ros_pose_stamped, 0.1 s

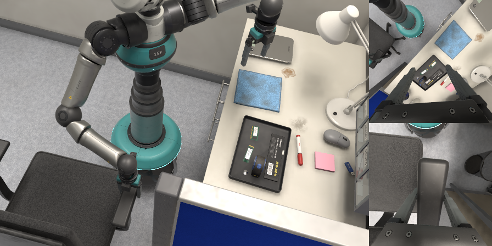R 367 -256 642, 2 1 -100, 68 73 2, 60. L 300 261 1104, -1 0 -100, -8 100 0, 80. Camera 976 -497 2074, -46 34 -82, 49 87 8
right_pose: {position: {x: 0.3669, y: -0.2559, z: 0.6418}, orientation: {x: 0.368, y: 0.930, z: 0.009, w: 0.006}}
right_gripper: {position: 0.0601}
left_pose: {position: {x: 0.2997, y: 0.2613, z: 1.1036}, orientation: {x: 0.039, y: -0.999, z: -0.001, w: 0.003}}
left_gripper: {position: 0.0800}

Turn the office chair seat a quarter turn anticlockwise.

right_pose: {position: {x: 0.3461, y: -0.2436, z: 0.6428}, orientation: {x: 0.327, y: 0.945, z: 0.009, w: 0.005}}
right_gripper: {position: 0.0503}
left_pose: {position: {x: 0.2993, y: 0.2613, z: 1.1037}, orientation: {x: 0.039, y: -0.999, z: -0.001, w: 0.003}}
